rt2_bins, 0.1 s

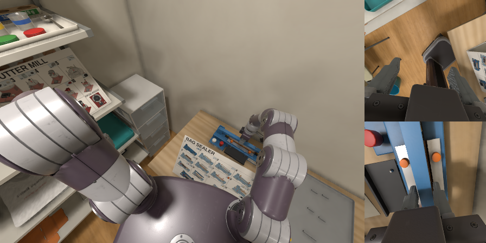R 535 -284 107, 0 0 -100, 90 -43 0, 31. L 172 411 391, 0 1 -100, 48 -88 0, 94. Base. Camera 15 17 905, 59 13 -80, 22 -97 0

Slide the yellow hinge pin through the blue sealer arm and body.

0 128 128 138 128 128 128 172 128 128 128 128 128 128 0 128 128 128
